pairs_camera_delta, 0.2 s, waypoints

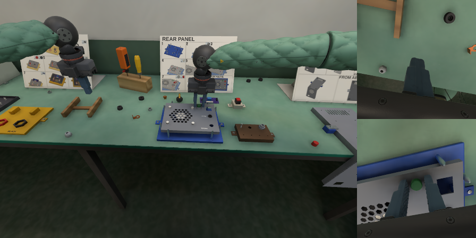R 95 -69 691, 0 75 66, 100 3 -4, 26. L -368 -116 611, 0 75 66, 100 3 -4, 0. Base. Head 3 41. Camera 468, 0 -75 -66

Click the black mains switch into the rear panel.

R: position x=+0 y=-5 z=-6 rotation rx=+0.3 ry=-0.1 rz=+0.4 | L: position x=+0 y=+0 z=-1 grip=+1 | base forward=+0 left=+0 turn_left=+0.0 | head pan=+0.1 tilt=+0.0
